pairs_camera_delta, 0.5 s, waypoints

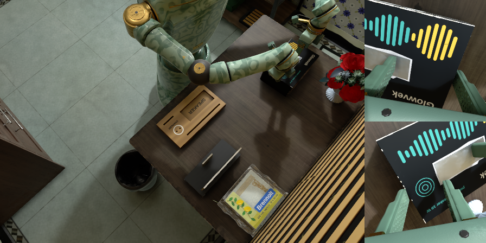R 422 -198 1123, 36 13 93, 71 -68 -18, 50. L 515 -304 1177, -6 50 86, 68 -61 40, 80. Base. Camera 1857, -6 -37 -93

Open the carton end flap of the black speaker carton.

R: position x=-3 y=+5 z=+0 rotation rx=+0.2 ry=+0.1 rz=+0.0 grip=-1 | L: position x=-1 y=+2 z=+4 rotation rx=+0.6 ry=+0.3 rz=-0.1 grip=-1 | base forward=+0 left=+0 turn_left=+0.0
